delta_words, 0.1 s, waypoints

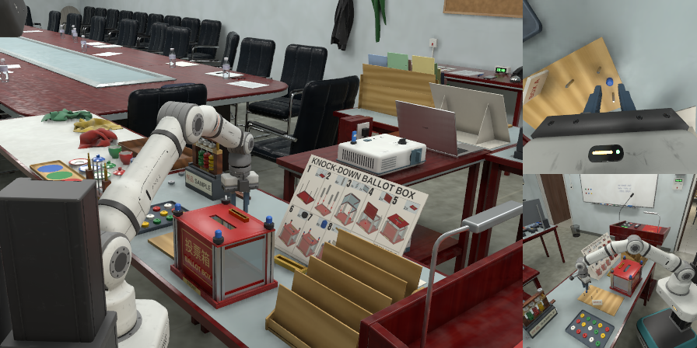R -57 691 1665, 0 100 0, 94 0 35, 30. Base. Camera 755, 1 32 95, 100 -2 0

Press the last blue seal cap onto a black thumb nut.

R down 1 tipaway 0 B500500500
